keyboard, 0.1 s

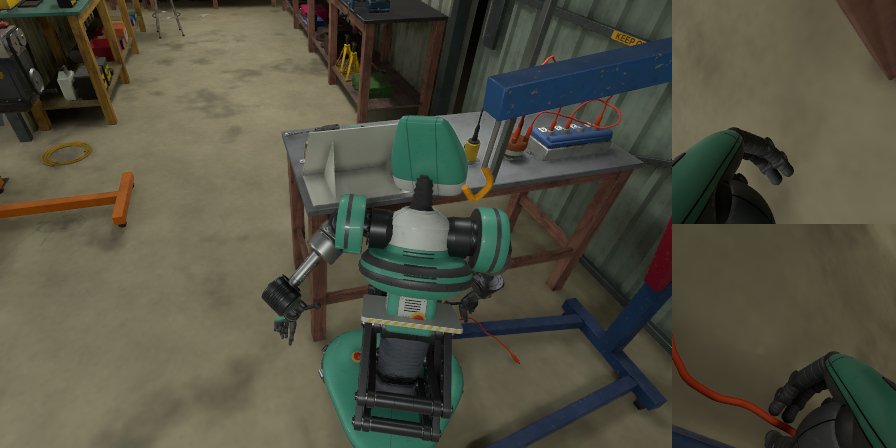R 658 1577 1148, 23 94 -25, 8 24 97, 12, tips 15 33 124, 23 60 125, 6 61 125, -10 40 66, -21 39 60. L -166 1468 953, -6 86 -51, 48 -42 -77, 46, tips 15 -16 124, 24 -78 126, 7 -77 126, -10 -40 66, -21 -39 59. Base. Camera 1679, 2 66 76, 100 -3 0

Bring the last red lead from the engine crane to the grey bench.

R> x7 thumb 0 2 0 index 0 -2 0 middle 0 -1 0
